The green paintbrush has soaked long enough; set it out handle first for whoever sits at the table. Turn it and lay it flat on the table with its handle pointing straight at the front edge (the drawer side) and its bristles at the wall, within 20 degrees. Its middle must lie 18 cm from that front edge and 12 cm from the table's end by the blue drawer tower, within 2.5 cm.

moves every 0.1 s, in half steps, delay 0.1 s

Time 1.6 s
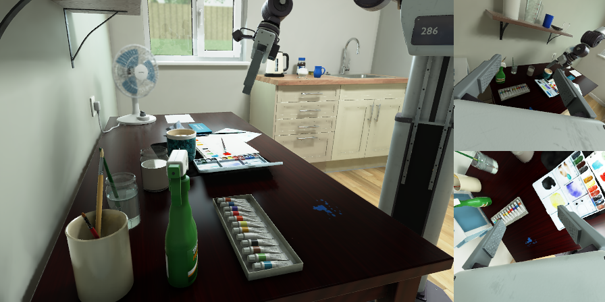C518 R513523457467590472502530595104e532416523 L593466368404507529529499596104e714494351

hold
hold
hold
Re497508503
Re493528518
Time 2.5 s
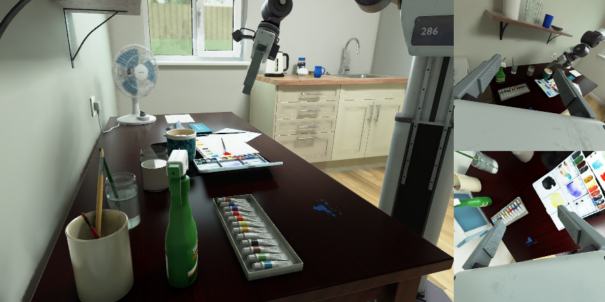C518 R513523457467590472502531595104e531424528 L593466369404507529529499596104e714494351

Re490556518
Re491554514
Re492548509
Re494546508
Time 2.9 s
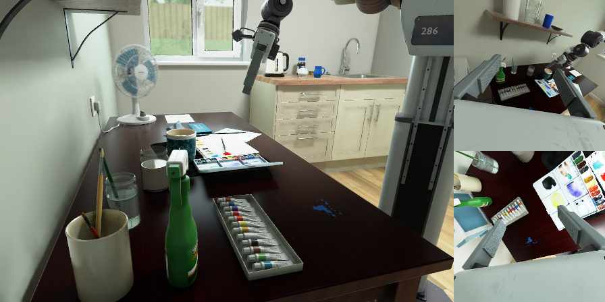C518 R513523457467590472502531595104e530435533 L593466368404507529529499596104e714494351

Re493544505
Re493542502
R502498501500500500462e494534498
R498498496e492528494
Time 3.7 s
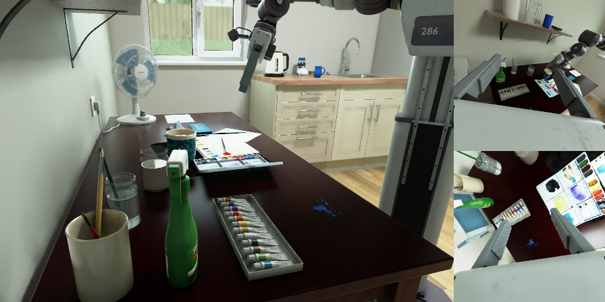C518 R509523453466589471499530595074e527449532 L594466369404507529529499596104e714494351

R424500423500482521500
R418504418502478525500e473562436
R416504414502478528500e477546434
R414504412504478529500e480542431
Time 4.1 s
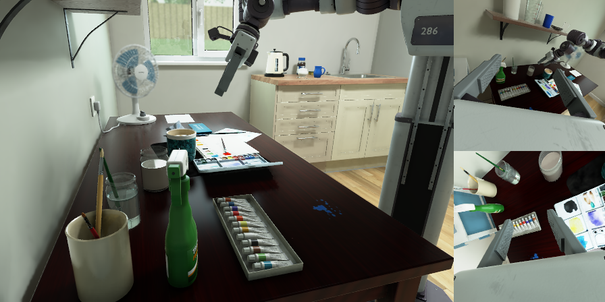C518 R490524434456583466480527594066e519465517 L593466368404507529529499596104e714494351

R414506412504480529500
R415510415504480529500
R415512415506480531500
R415514415507482532500
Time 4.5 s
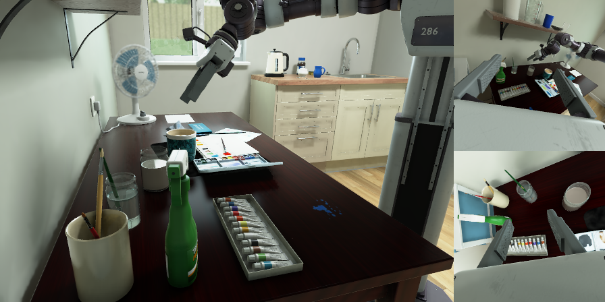C518 R474527417447576463463519591066e517472506 L593466368404507528528499596104e714494351

R416516416508484531500
R418520421510484529500
R421522423508486528500
R433522433505492519500
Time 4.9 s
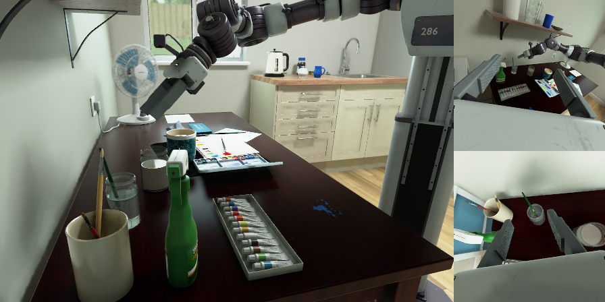C518 R454532397437567460448502586066e517482488 L593466368404507528529499596104e714494351

R447522448
R463514463
R477508478
R491502492
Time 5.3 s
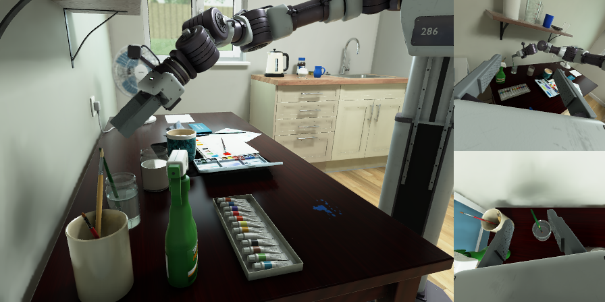C518 R445537388435565460447500585066e518484476 L593466368404507529529499596104e715494351

hold
R500496503
hold
R502498501499500502462
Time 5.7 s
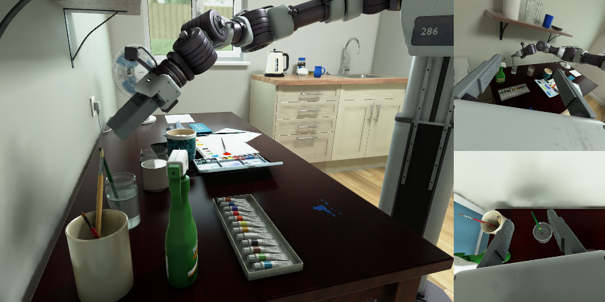C518 R444537388435564460447500585066e518484476 L594466369404507529529499596104e715494351

R497500497500500500500
R491504495
R482514490505500497500
R473530488514500493500
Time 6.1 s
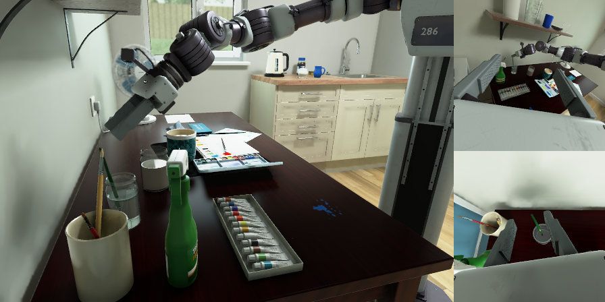C518 R443538387435565460447500585049e519484474 L593466368404507529529499596104e715494351

R476546491518502491500
R484556497518502491500
R492558504514502493500
R496546505e542498407
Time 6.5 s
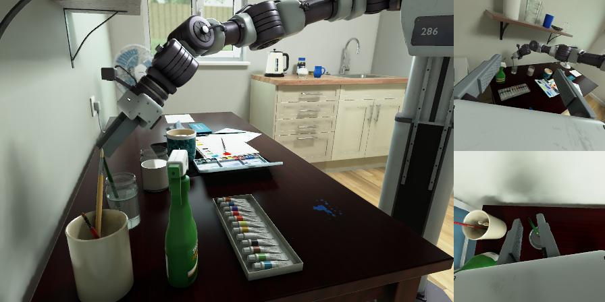C518 R437549385439573469448493585028e522482456 L593466368404507529529499596104e714494351

R502536504e539502426
R507528504e526510459
R509520508503500500500e513514490
hold
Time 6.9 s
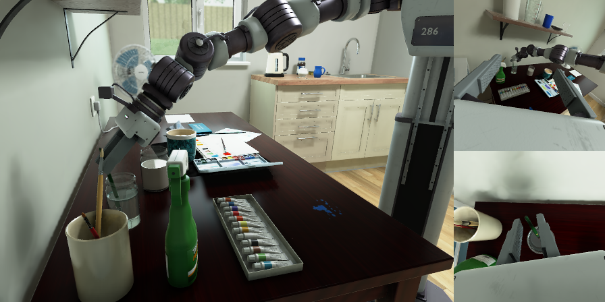C518 R437557385440574470448492585028e529483442 L594466368404507529529499596104e715494351

R505498509
hold
R506494505499500502472
hold
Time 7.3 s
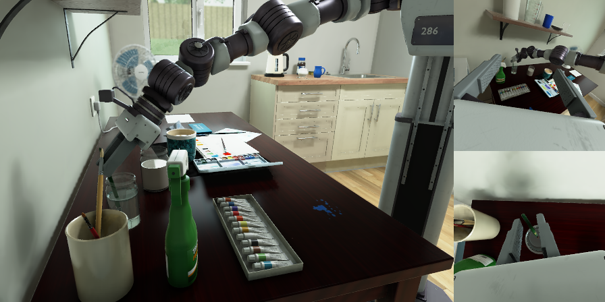C518 R436558386440575471448492585028e530484442 L594466368404507529529499596104e715494351

hold
hold
R509496505500500500500
hold
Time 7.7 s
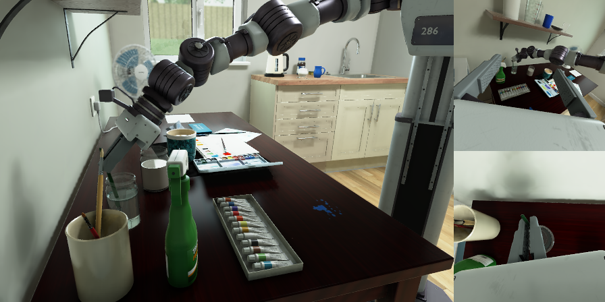C518 R436558386440574470448492585006e529484443 L594466368404507529529499596104e715494351

hold
R506496505
hold
hold
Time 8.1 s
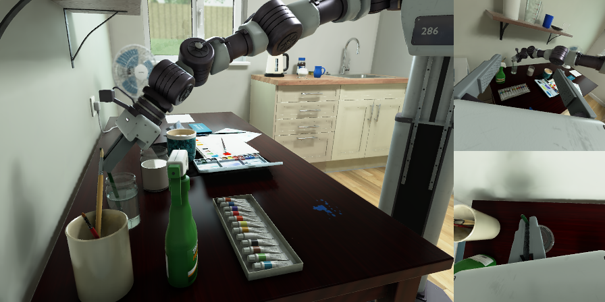C518 R436558386440574470448492585004e529484443 L594466368404507529529499596104e715494351

hold
hold
hold
R503478503499500502500
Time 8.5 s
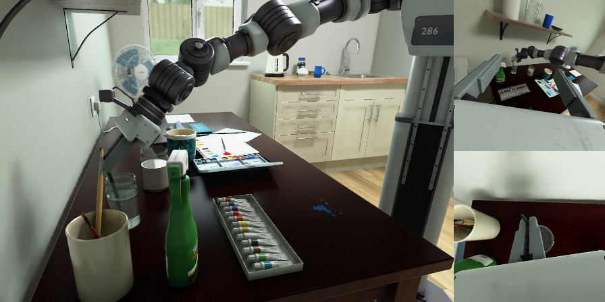C518 R436558386440574470448492585004e529484443 L594466368404507529529499596104e715494351

R510472506e479510547
R517462511e472516571
R518454515497498500500e474514572
R516428516491498505500
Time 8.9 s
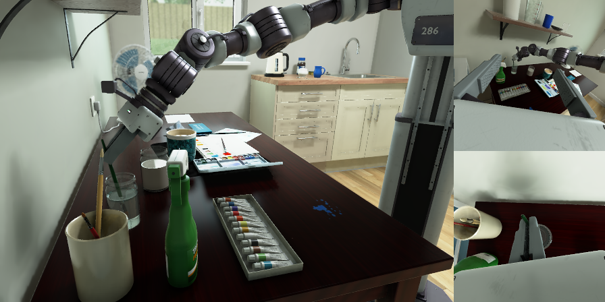C518 R438550387439573469448492585003e524487457 L593466368404507529529499596104e715494351

R517418520485500511500
R520412522481500513500
R522414524481498513500
R520422520485498511500
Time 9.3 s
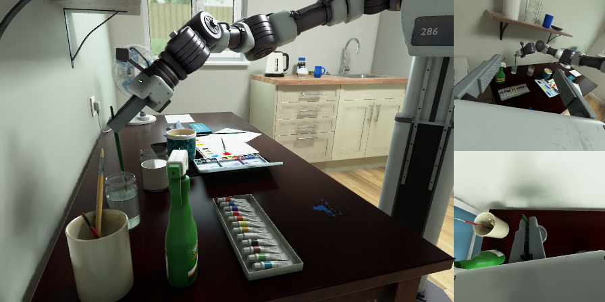C518 R442533391434564461448497585003e520488477 L594466368404507529529499596104e715494351

R514436514488500508500
R508452509493500505500
R505470504
R504484501499500502500
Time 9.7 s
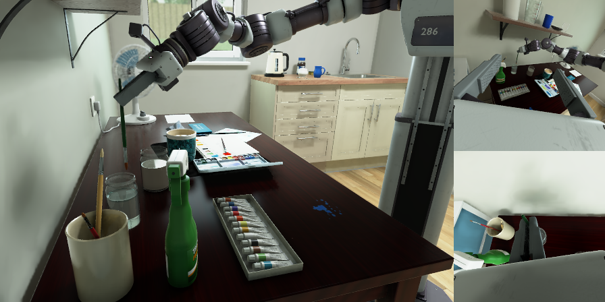C518 R443524393431559458447500585003e519487483 L593466368404507529529499596104e714494351

hold
hold
R502496501
hold
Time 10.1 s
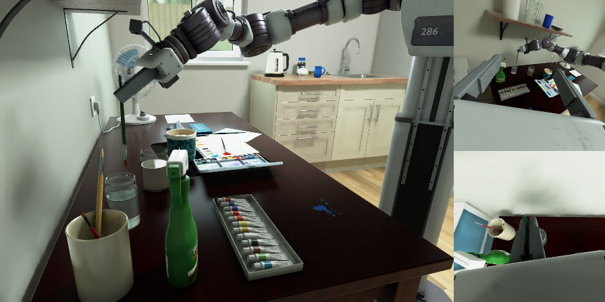C518 R444523393431559458448500585003e519487484 L593466368404507529529499596104e714494351

hold
hold
R514498502
R530498502502498501500
R552500500510492506500
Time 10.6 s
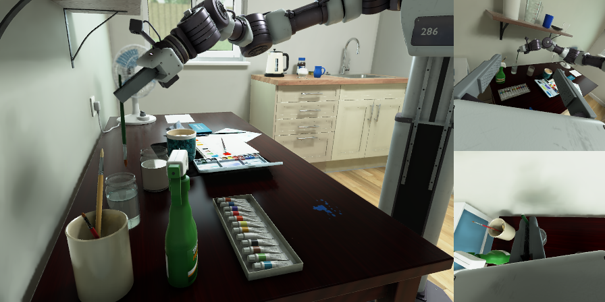C518 R445523393431559458447500585003e519487485 L593466368404507529529499596104e714494351

R571500497521486510500
R581504497531478513500
R582506499540472515500
R582510499544470519500
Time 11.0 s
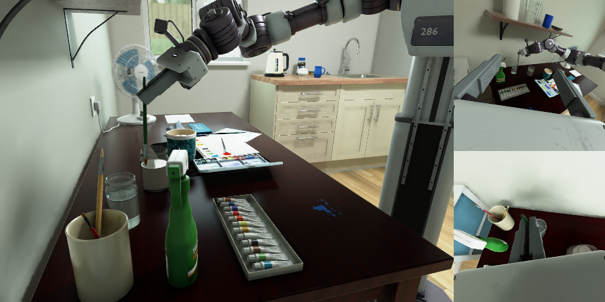C518 R457524393431560459440485578003e519487486 L593466368404507529529499596104e715494351

R582512496546468517500
R583514497546466517500
R579514499544468516500
R569514498538472514500
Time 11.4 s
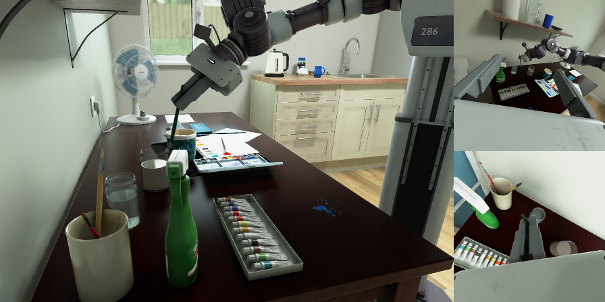C518 R474527392432563463428455553003e519487482 L593466368404507529529499596104e714494351

R558512496532476511500
R552512497529478509500e496476455
R552512497526478509500e485434456
R547510500525480508500e482412456
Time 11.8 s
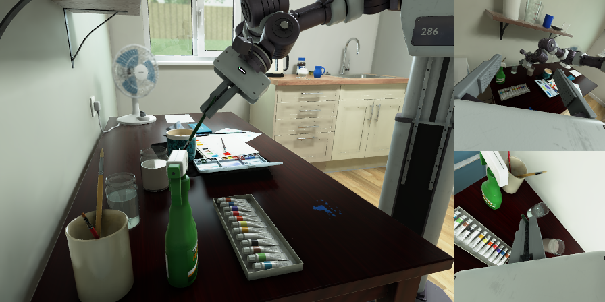C518 R487530391433566465426438525003e520487474 L594466368404507529529499596104e714494351

R543512502525482505500e487414453
R547514503526480506500e498422443
R561522502534474510500e509420421
R572528501539468512500e523422402 L502498501
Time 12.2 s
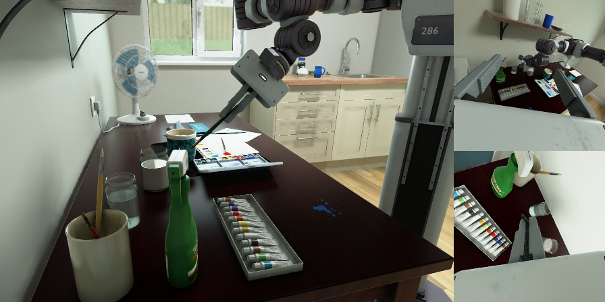C518 R497533391434568467427431503003e517469464 L594466368404507529529499596104e715494351

R577530502542464512500e532434399
R576532503545462512500e542450400
R575534501543462510500e552462400
R577538502543462510500e566468396
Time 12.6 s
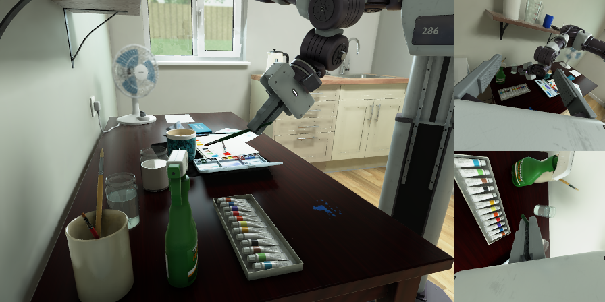C518 R512539391436571471438430465003e523455444 L594466368404507529529499596104e714494351

R575540501542462509500e573472404
R574540499540462508500e576484412
R572542501540460508500e577496421
R571544502539458509500e572514433
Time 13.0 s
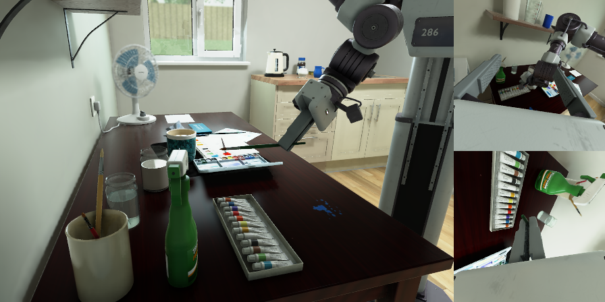C518 R529549390438575476462445426003e542449420 L594466368404507529529499596104e714494351

R568548503538460508500e558536450
R567550501539460507500e549544460
R565550500539458507500e552540463
R562554500537458505500
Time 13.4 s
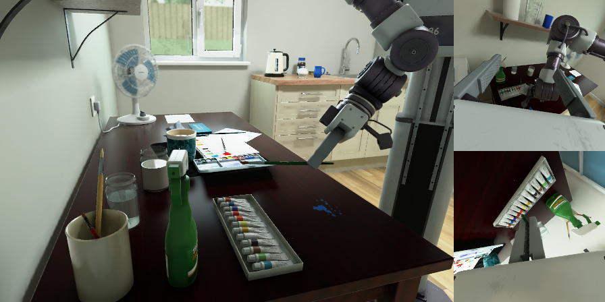C518 R542558390440577479487465407003e552454412 L594466368404507529529499596104e714494351

R562558500537456505500
R561562502533458504500
R564574502527468502500e547574487
R565582500519478503500e553580490
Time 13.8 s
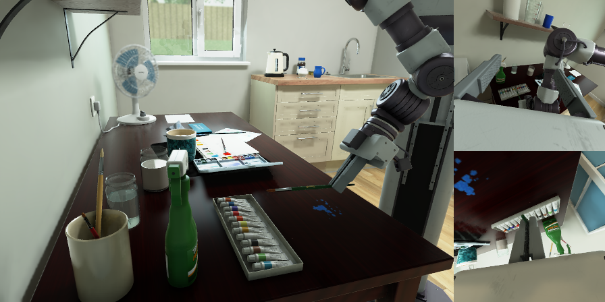C518 R557572389443580482521494403003e566469405 L594466368404507529529499596104e714494351

R552572500
R538556501501496498500
R523538501
R512526502e506532508
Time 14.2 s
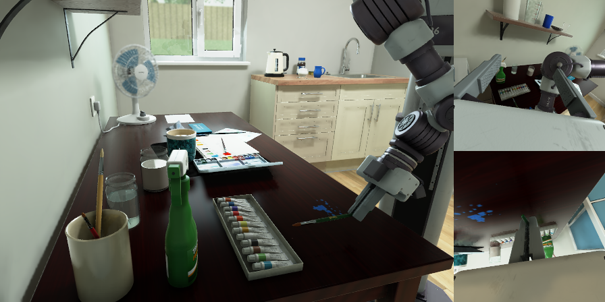C518 R567586389444581484528500404003e574479404 L594466368404507529529499596104e714494351

R506512502e499520507
hold
hold
hold
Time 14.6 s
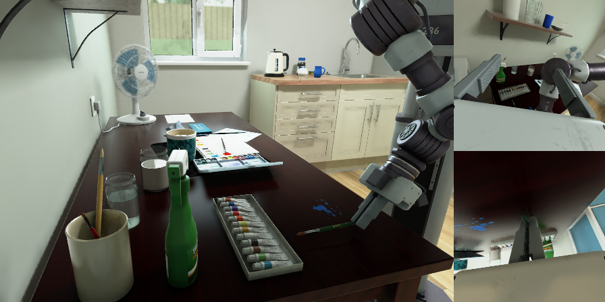C518 R569590389444581483528500404003e575483405 L594466368404507529529499596104e714494351

hold
hold
R499498504
R499496504
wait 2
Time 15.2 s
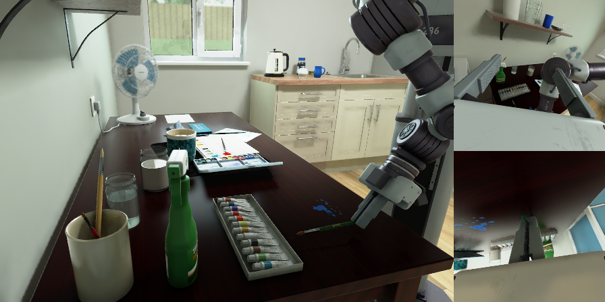C518 R568589389444581483528500404003e574483405 L594466368404507529529499596104e714494351

hold
R500504503501500498500
R500508503501500496500e482508509
R500510503502500494500e477512512
R500510503e483514511
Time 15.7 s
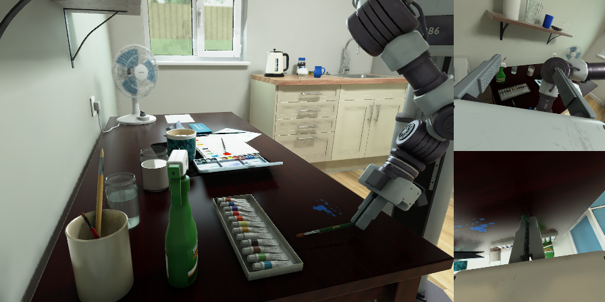C518 R569590389446583484528500404003e573484406 L594466368404507529529499596104e714494351

R500508503e494512508
R500508503
R500508503
R500508503
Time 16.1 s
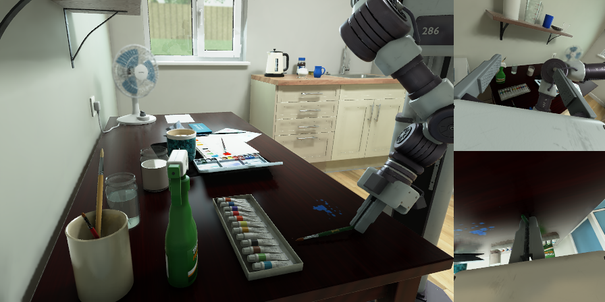C518 R569593389447583485528501404003e571486408 L594466368404507529529499596104e714494351

R499508502
R499498502
hold
hold
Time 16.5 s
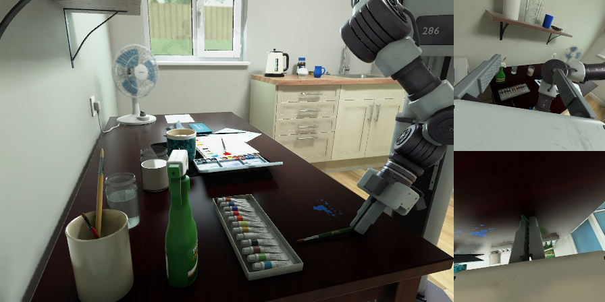C518 R569593389447583485528500404003e571487408 L594466368404507529529499596104e714494351

hold
hold
hold
R500498503500500500511
hold
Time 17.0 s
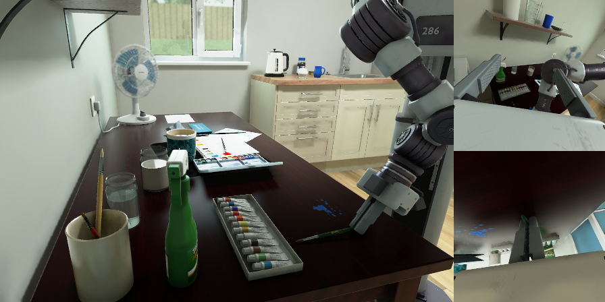C518 R568593389447583485528501404003e571487408 L594466368404507529529499596104e714494351

hold
R500500500
hold
hold
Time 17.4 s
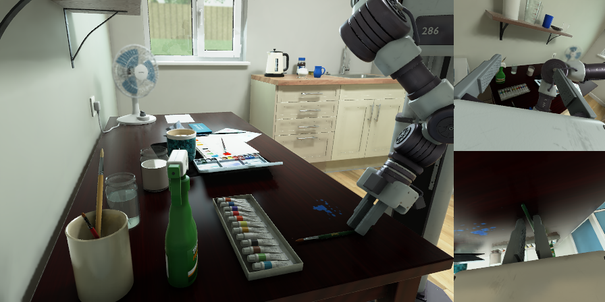C518 R569593390447583485528501404016e571486408 L594466369404507529529499596104e714494351

R500502497
R501494498497500500500
R503482497497500500540
R504464501498500499540
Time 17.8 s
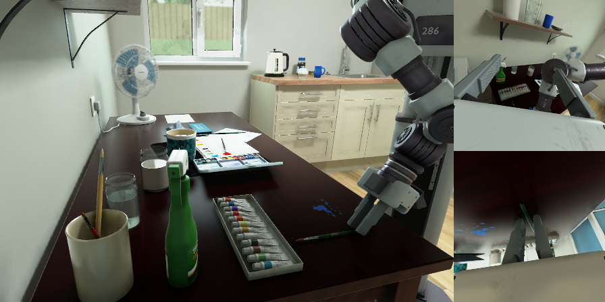C518 R569592389446583485528500404017e571486408 L594466368404507529529499596104e714494351

R508448506500500500540
R509436508500500500538
R510434506e510440479
R509442505e514442480
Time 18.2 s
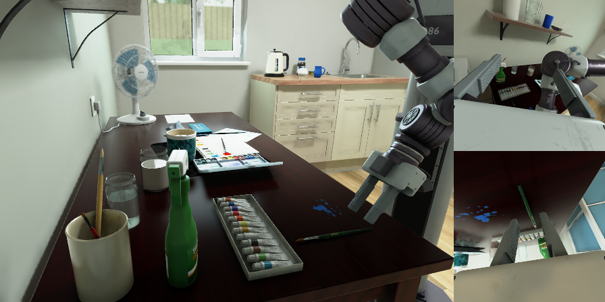C518 R570581389447583484528500404044e570479406 L594466368404507529529499596104e714494351

R506458505e516452484
R502476504
hold
hold
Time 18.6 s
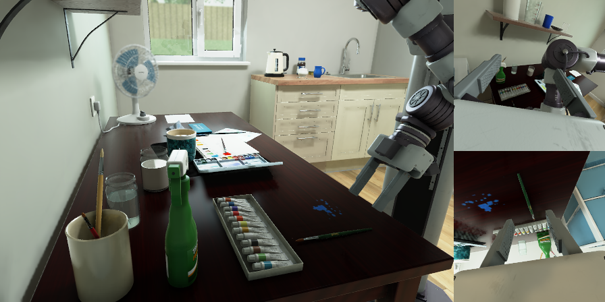C518 R572573390447583484528500404060e573469402 L594466368404507529529499596104e714494351

hold
hold
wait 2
R502500504
hold
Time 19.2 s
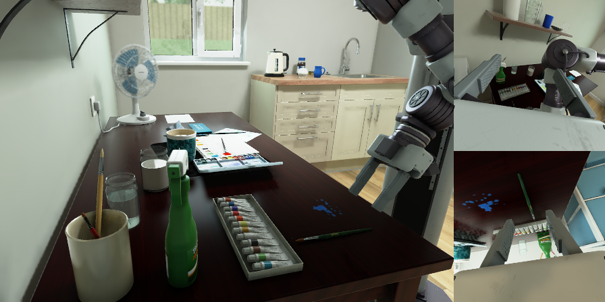C518 R572573390447583484528500404060e573469402 L594466368404507529529499596104e714494351

hold
hold
hold
hold
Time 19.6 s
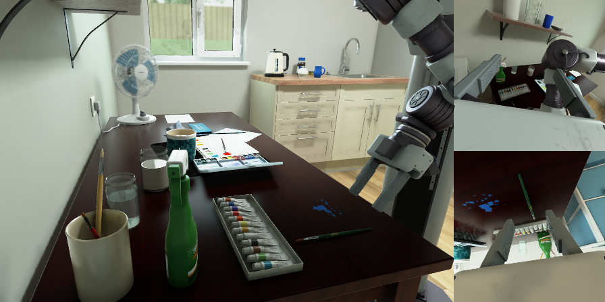C518 R572574390447583484528500404060e573469402 L594466368404507529529499596104e714494351

hold
hold
hold
hold
